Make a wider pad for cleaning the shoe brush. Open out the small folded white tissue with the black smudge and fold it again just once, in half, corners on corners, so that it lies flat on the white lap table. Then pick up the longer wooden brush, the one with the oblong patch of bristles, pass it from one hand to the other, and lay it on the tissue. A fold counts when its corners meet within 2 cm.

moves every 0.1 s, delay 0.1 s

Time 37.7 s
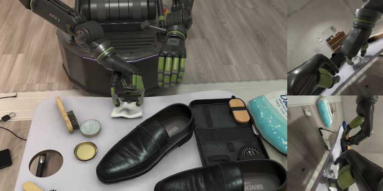C542 R493654412503574433600497501030t515515624i515576626m506543574r490540566l479539559e410593483 L519645423488579440515562577006t515463625i521443625m504443625r487442622l472440610e548605542

Rt502497500
Rt502498500
Rt502499500
Rt502500500
hold
Rt502501500
R499498500
R499495500501500499500t501508500i500491500
R499490500t500512500i500489500
R499488499500500501500t499511500i500494500
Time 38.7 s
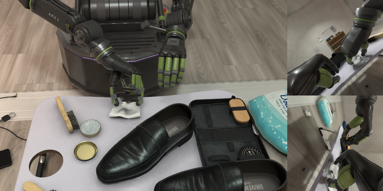C542 R493654412503575433600497501028t516516624i515575626m506543574r490540566l479539559e409593482 L519645423488579440515562577006t515463625i521443625m504443625r487442622l472440610e548605542

R497490498500500503500t499501500i500497500
R495494498500500505500t500506499i501490498m500500499r500500499l500500499
R494498498t499500500i500499500m500500501r500500501l501500500
R495500498t500507499i500494499m500500499r500500499
R497502499t499500501i499504501m500500501r500500501l500500501
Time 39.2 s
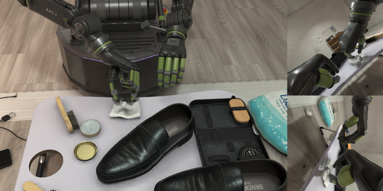C542 R490650411499575433600502501011t515527624i516563625m507543574r490540566l479539559e407591481 L519645423488579440515562577006t515463625i521443625m504443625r487442622l472440610e548605542

R499504500
R500508500
R500510500i500501500
R500509500
R500507500
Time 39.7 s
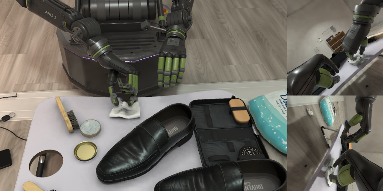C542 R490654411500575433600502501012t515527625i515565626m507543575r490540566l479539560e408592481 L519645423488579440515562577006t515463625i521443625m504443625r487442622l472440610e548605542

R500504500
hold
hold
hold
R500504500i500502500
R500506500500500501500t501501499
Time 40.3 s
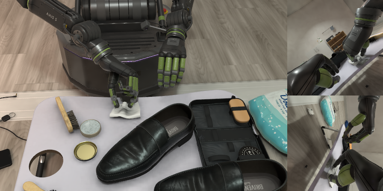C542 R490655411500574433600501501012t514527625i515565625m507543575r490540566l479539560e408592481 L519645423488579440515562577006t515463625i521443625m504443625r487442622l472440610e548605542

hold
Ri500504501
hold
R499506501
Ri499505501
hold
Ri500506502
Rt502500501
Ri500507502
hold
Ri500508502
Ri499509502
Rt502497500i500511501
R499506500t502496500i500511501
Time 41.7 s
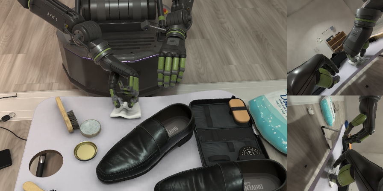C542 R490655411500574432600501501010t515529625i515565626m507543575r490540566l479539560e409593482 L519645423488579439515562577006t515463625i521443625m504443625r487442622l472440610e548605542

hold
R499505501t502496500i500508501
Rt502494500i500510501
Rt502494500i501509500
R499506501t502493500i501510500
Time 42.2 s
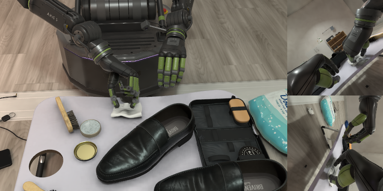C542 R490655411500574432600501501018t515524624i514572626m507543575r490540566l479539560e409593482 L519645423488579439515562577006t515463625i521443625m504443625r487442622l472440610e548605542

Rt502494500
Rt503493500i502509500
Rt503494500
Rt502493501i502508501
R499506501i502507501
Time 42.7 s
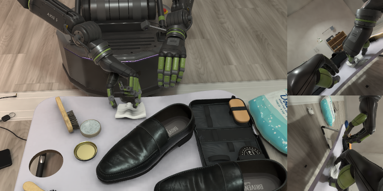C542 R490655411500574432600501501028t515518623i514578625m507543575r490540566l479539560e409593482 L519645423488579439515562577006t515463625i521443625m504443625r487442622l472440610e548605542

Rt501505500i501496500m500500499r500500499l500500499
Rt501514499i502488499m500500497r500500497l500500497
Rt502521497i503481497l501500497
Ri503483497m500500497r500500497
R497506501t502508498i502488498m500500497r500500497l501501497
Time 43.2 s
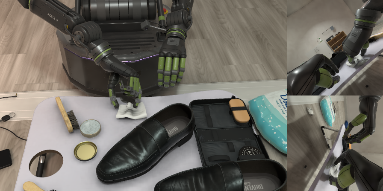C542 R491655411501574432600501502012t515530623i515570624m507543572r490540564l479539557e409593482 L519645423488579439515562577006t515463625i521443625m504443625r487442622l472440610e548605542

Rt501500500i501496500m500500497r500500497
Rt500496502i500499501m500500497r500500497l500500498
Rt500495502i500501501m500500497r500501497l500500498
Rm500501498r499501499l500501499
Rm500501500l500501500
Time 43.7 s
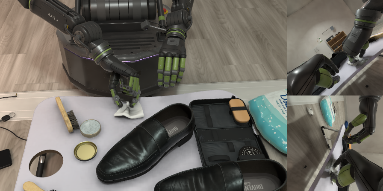C542 R491655411500574432600501502008t515532623i515566624m507543567r491540560l479540554e409593482 L519645423488579439515562577006t515463625i521443625m504443625r487442622l472440610e548605542

Rm500500502r500501502l500500502
Ri500501501m500500503r500500503
Rt500497501m500500503l501499503
Ri500502501m499500503r500500502
R497506500r500500502
R497505500m500500502l500500501
Rm500500502
R498504500r500500501l500500501
hold
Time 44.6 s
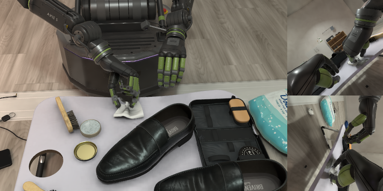C542 R491655411500574433600501502012t514528624i515567625m506543572r490541564l479540558e409593482 L519645423488579439515562577006t515463625i521443625m504443625r487442622l472440610e548605542

R498503500
hold
R499502500
R499500500
R499497500m500500501
R499492500r500500501
R500487499
R500484499t501497500i500501500m500500501r500500501l500500501
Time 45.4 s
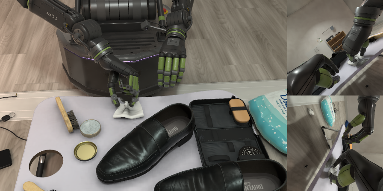C542 R490653411499574433600502501013t514528624i515568625m506543573r490541565l479540558e407592481 L519645423488579440515562577006t515463625i521443625m504443625r487442622l472440610e548605542

R500484500t501490500i500507500
R500488500i500507500
R500493500t500493500
hold
R500499499
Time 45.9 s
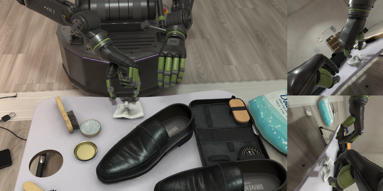C542 R490647411499574433600502501025t515519624i515575625m506543574r490541566l478540559e406591481 L519645423488579440515562577006t515463625i521443625m504443625r487442622l472440610e548605542

hold
hold
R498497500504504495500t500505500i500495500 L498499498501500501500t500499500i500501500m500501500r500501500l500501500
R496495499507508490500 L496499496501501502500
R495495498508510487500t500505500i500495500 L495499495501501502500
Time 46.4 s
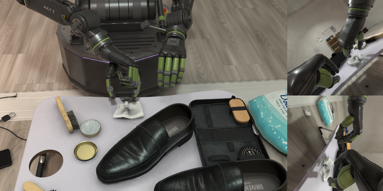C542 R490646411500577436600497497023t515520624i515573625m506543574r490541566l478540559e405591482 L519645423488579440514561578005t515463625i521443625m504443625r487443622l472440610e549605541

R496495499509510487500t500504500i500495500 L495499494502501502500
R496495499509509487500t500503500i500495500 L494499494502502503500
R495495499508509487500t500503500i500495500 L494500494502502503500
R495496499508510488500t500503500i500495500 L493500493502502503500
R496496498508510488500t500504500i500495500 L493499492502502503500
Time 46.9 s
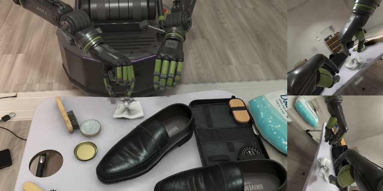C542 R487644411510585448594475477014t515525624i515566625m506543574r490541566l478540559e403593486 L515645420482580443513559579004t515462625i521444625m504444625r488443622l472441610e552605536

R497497498509510487500i500495500 L493498492502502503500
R496498498509510487500t499504500i500495500 L492499492502502504500
R497499499508509488500t500504500i501495500 L491499491502502504500
R498500499508509488500t500504500i501496500 L492498491502502504500
R499501498508510487500t500504500 L493499492502502504500
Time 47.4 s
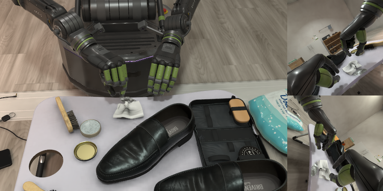C542 R486643411522589459580460455005t515531624i516558626m506543574r490541566l478540559e403596491 L510645415474581447513557581004t515462625i521444625m504444625r488443622l472441610e555604528

R500501498508510487500t500504500 L493499492502502503500
R500502499508510488500t500504500 L493499492502501503500
R500503499508510488500t500502499i500497499 L493499494502501503500
R501504499508509488500t500506498i501491497m500500499r500500499l501500499 L494498494502502503500
R501505498508509487500t500502499i500497499m500501500r500499500l500499500 L495499494502502502500
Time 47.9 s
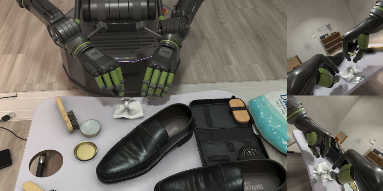C542 R486644410535588467561452437000t515536624i516556625m506543574r490541566l478540559e406599495 L506644412468581450511555583004t515462625i521444625m504444625r488443622l472441610e556604523

R502505498508510487500t501506498i501495498m500500499r500500499l500500499 L495500494502501502500
R502505499508510488500t501511497i502491497m500500497r500500497l500500497 L495499495501501502500
R501505500509509488500t501513496i502489495l501501497 L496499496501501502500
R501505499508509488500t500504499i500497499m500500497r500500497 L497499497501501502500
R501503499505506493500t500496502i499506502m500500503r500500502l500499503 L498499498
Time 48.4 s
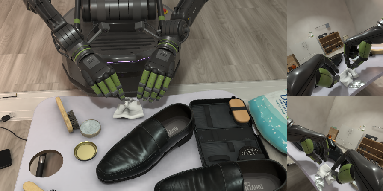C542 R488647410551582474534453419000t515541623i517551624m506543571r490540562l479540556e411602500 L503644409463581454512553584004t515462625i521444625m504444625r488443622l472441610e558602517

Ri499506502m500500502r500500502l500499503
Rt500497501m500500502
Ri500501500m500500502r500500502l500500501
Rl500500501
hold
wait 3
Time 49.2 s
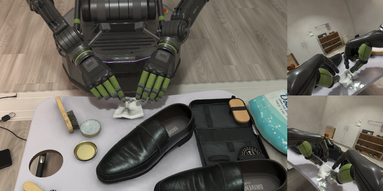C542 R488648410553580474529454416000t515537624i516556626m506543574r490540566l478539560e412602500 L503644408463581454511553584004t515462625i521444625m504444625r488443622l472441610e558602517

L495501499
L490503499
L490507500
R500499500 L494511500
L498511500
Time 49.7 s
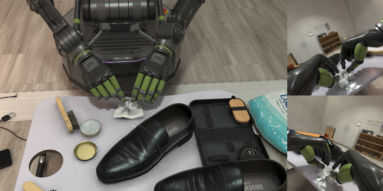C542 R488648410553580474529454416000t515537624i516556626m506543574r490540566l478539560e412602500 L500647408462581454511553584004t515462625i521444625m504444625r488443622l472441610e554603517

L499508500
hold
L500501500
L500500500
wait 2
L500501500
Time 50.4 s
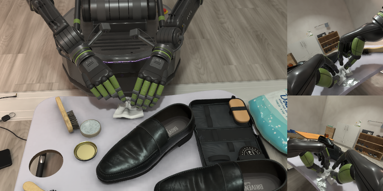C542 R488648410553580474529454416000t515537624i516556626m506543574r490540566l478539560e412602500 L499650408463581454511553584004t515462625i521444625m504444625r488443622l472441610e552604516

L500502500
L500503500
L500503500
L500503500
L500503500t500501500
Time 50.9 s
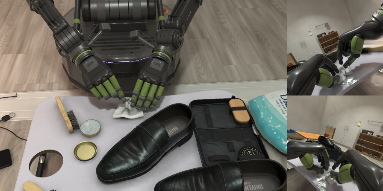C542 R488648410553580474529454416000t515537624i516556626m506543574r490540566l478539560e412602500 L499651408463580454511553584003t515461624i521444625m504444625r488443622l472441610e551604516

L500499500
Lt499503500
Lt499503500
hold
Lt500501501
Lt500501501
Li500501500r500506500l500506500
L500501500t500495498i500504499m500502499
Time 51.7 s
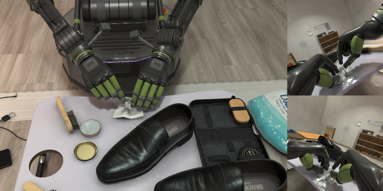C542 R488648410553580474529454416000t515537624i516556626m506543574r490540566l478539560e412602500 L499651408463581454511553584003t515462624i521444625m504444625r487443622l472441610e551604516

Lt501493498i500505499l500505499
L500501500t500502500i500499500m500499500r500496500l500496499
L500501500
L500501500
L500502500t499504502
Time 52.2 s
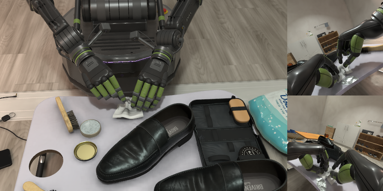C542 R488648410553580474529454416000t515537624i516556626m506543574r490540566l478539560e412602500 L499652408463581454511553584000t515459623i521445625m504444625r487445622l472443609e551604516

Lt499505502
Lt499506502
Lt499507502
hold
R500501499 Lt499508502
R500505498 Lt499509502
R499508497
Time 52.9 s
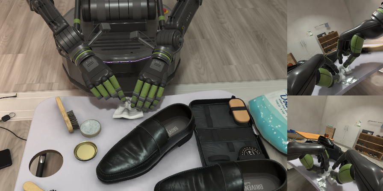C542 R488648410553580474529454416000t515537624i516556626m506543574r490540566l478539560e412602500 L499652408462580454511553584001t515460624i521444625m504443625r487443622l472441609e551604516

R499510498 Lt499509502
R500509499 Lt499510502
R500505499
Lt498510502
Lt498511502
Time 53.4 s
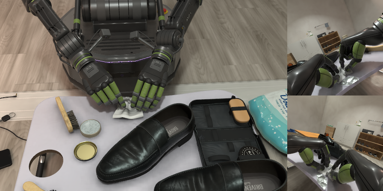C542 R488652409553580474529453417000t515537624i516556626m506543574r490540566l478539560e411600496 L499652408462580454511554584002t515461624i521444625m504443625r487443622l472441609e551604516

Lt498511503
hold
R500501500 Lt498511503
R500503500
R500503500 Lt498512502
R500503500
R500504500
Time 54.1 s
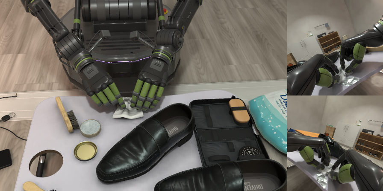C542 R488653409553580474529453417000t515537624i516556626m506543574r490540566l478539560e411600495 L499651408462580454511554584003t515461624i521444625m504443625r487443622l472441609e551604516

R499504500
R500499500 L500500500500500500500t498512502
hold
Rt498498501
Rt499500500
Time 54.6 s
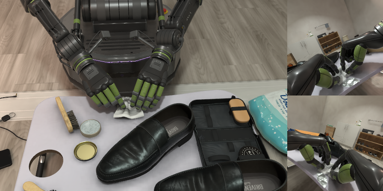C542 R488653409554580474529453417000t516538624i516556626m506543574r490540566l478539560e410600495 L499651408462580453511554583007t515465625i521444625m504443625r487443622l472441609e551604516

R500500500
Rt500499500 Lt499507501
hold
R500501500 Lt499506501
hold
R499502500 Lt499505501
Rt499498501
hold
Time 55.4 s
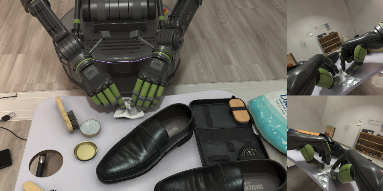C542 R488654409554580474529453417000t516539624i516556626m506543574r490540566l478539560e410599494 L499651408462580453511554583007t515465625i521444625m504443625r487443622l472441609e551604516

Rt498497501 Lt499504501
hold
Rt497496501
Lt500504501
Lt500503501
Rt497495501
L501501500
Rt496495501 L502501500
R499502500t496495501 L503501500t499503501
L503501500
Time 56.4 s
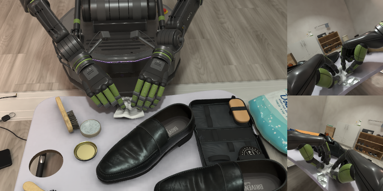C542 R488654409554580474529453417000t516538624i516556626m506543574r490540566l478539560e410599494 L500651408462580453511554584005t516464625i521444625m504443625r487443622l472441609e551604516

R498502500t496494501 L504501500t498503501
R498502500 L504501500
L504501499
R498502500 L504501499
Rt496493501 L504501500t497503500
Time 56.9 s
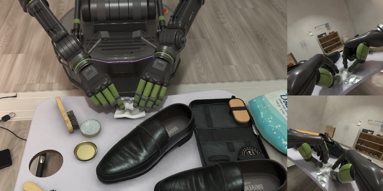C542 R487654409554580474529453417000t516538624i516556626m506543574r490540566l478539560e409599494 L501651408462580453511554584004t516463625i521444625m504443625r487443622l472441609e553603515

R498501500t495493501 L504501500
R498502500 L504501500
R498502500 L504501499t497503501
R498502500 L503500499
hold
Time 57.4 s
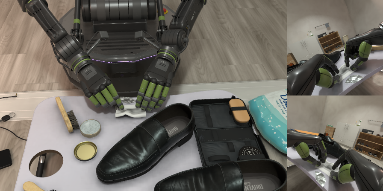C542 R487654408554580474529453417000t515537624i516556626m506543574r490540566l478539560e409599493 L503651408462580453511554583004t515462625i521444625m504443625r487443622l472441609e554603515

L501501500
L501501500
hold
Lt497504500
hold
Rt496494502
hold
hold
Rt496494501
hold
hold
Rt496494500 Lt497504501
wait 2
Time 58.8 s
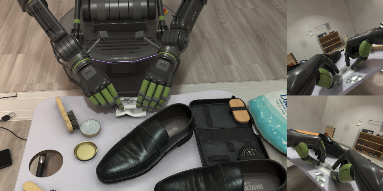C542 R487653408554580474529453417000t515537625i516556626m506543574r490540566l478539560e409599493 L503651408462580453511554584004t515463624i521444625m504443625r487443622l472441609e555603515

hold
hold
R498494501t496484501i498508500 L500499500
R497487501500499502500t496483501 L500497500
R498488501496496506500t498485500i499507500 L500496500
R499493501493492510500t502499500 L500495500
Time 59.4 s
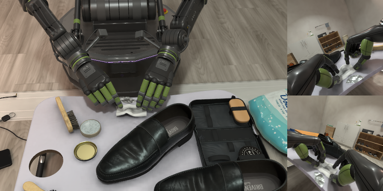C542 R486651409553581474530454417012t512525625i515562625m506543574r490540566l478539560e409600496 L503651408462580454511554584005t513464625i521444625m504443625r487443622l472441609e555603515

R498496501492490512500t503506500 L500494500t500501500
R498496501491490512500t503508500 L500493501t502499500i500499501r500499500l501499500
R498497502491491512500 L501494502500500499500t502498499i500499500
R498497501492491513500 L503494504499499498500i500499500
R498498502492490513500 L504496506499499498500t501499500
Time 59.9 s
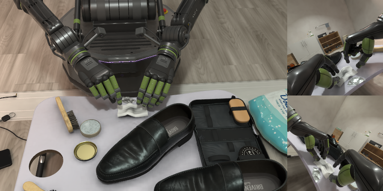C542 R484649409538587469556452433011t514528625i515564625m506543574r490540566l478539560e404597493 L504648408463580453512554584006t514465624i521443625m504443625r487443622l473441609e556603518

R497497502492490512500 L503497507499499498500
R497498502492490512500 L504498507498499497500
R498498502492490513500 L504498508498499497500
R497498501491490513500 L505497508498499497500
R497498502492490512500 L506497509498498497500
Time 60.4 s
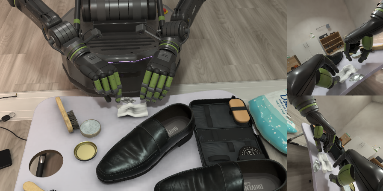C542 R482648410523589461578459452011t515528625i515564625m506543574r490540566l478539560e400593488 L507646412468581450512555582006t515464625i521443625m504443625r487443622l473441609e555604524

R498499502492491512500 L505498509498498496500
R499499502492491513500 L505498508499499496500
R500499501492490513500 L505497508499499497500
R501500501492490512500 L506498508498499498500
R502501502492490512500 L504498507498499498500
